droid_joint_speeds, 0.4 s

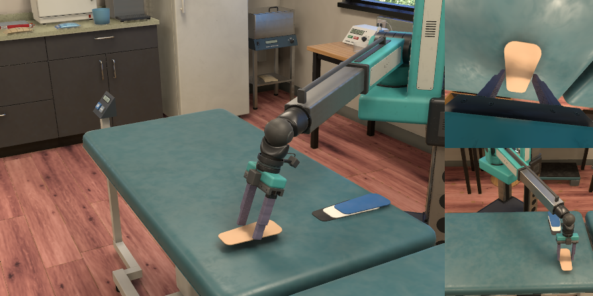R joints -75 86 364 -10 -70 32, 347 914 41, 24 24 -94, -71 71 0, 76. Torso joints 529. Camera -41 2218 799, 31 -88 -36, -95 -32 -3

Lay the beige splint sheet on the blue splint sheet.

[-0.07, 0.03, -0.112, -0.02, -0.04, 0.07, 0.44, 0.000]
